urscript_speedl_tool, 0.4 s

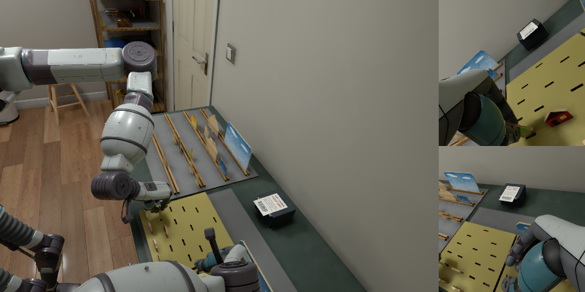R 30 652 344, -56 76 33, 77 34 53, 19, tips 21 38 153, 30 78 154, 6 78 154. L -143 785 609, 0 98 22, -82 12 -55, 0, tips 21 -46 153, 25 -67 155, 9 -56 78. Base. Camera 881, 6 62 78, 100 -9 0

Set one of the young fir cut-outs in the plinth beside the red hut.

speedl(in_tool([0.000, 0.000, 0.000, 0.00, 0.00, 0.00]), a=5) # right
rq_move(214) # right
set_thumb([0.000, 0.000, 0.000]) # right
set_index([0.000, 0.000, 0.000]) # right
set_middle([0.000, 0.000, 0.000]) # right
speedl(in_tool([0.004, -0.001, 0.026, -0.04, 0.00, -0.03]), a=5) # left
rq_move(255) # left
set_thumb([0.000, 0.000, 0.000]) # left
set_index([0.000, 0.000, 0.000]) # left
set_middle([0.000, 0.000, 0.000]) # left
set_base([0.000, 0.000, 0.000])
